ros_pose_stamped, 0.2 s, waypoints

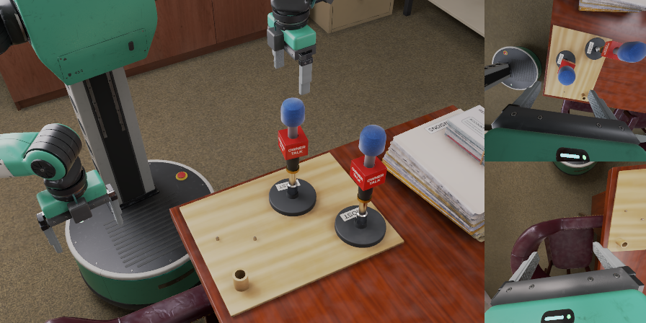R 651 -225 247, 0 0 -100, 0 100 0, 110. L 614 262 387, 0 0 -100, 100 -8 0, 96. Camera 1372 -248 1036, -64 32 -70, 50 86 -6
right_pose: {position: {x: 0.6507, y: -0.2251, z: 0.2470}, orientation: {x: 0.000, y: 1.000, z: 0.001, w: 0.002}}
right_gripper: {position: 0.1100}
left_pose: {position: {x: 0.6137, y: 0.2625, z: 0.3867}, orientation: {x: 0.736, y: 0.677, z: 0.002, w: 0.000}}
left_gripper: {position: 0.0962}

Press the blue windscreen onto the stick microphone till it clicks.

right_pose: {position: {x: 0.6510, y: -0.2247, z: 0.2470}, orientation: {x: 0.000, y: 1.000, z: 0.002, w: 0.002}}
left_pose: {position: {x: 0.5842, y: 0.2671, z: 0.3950}, orientation: {x: 0.736, y: 0.677, z: 0.001, w: -0.001}}
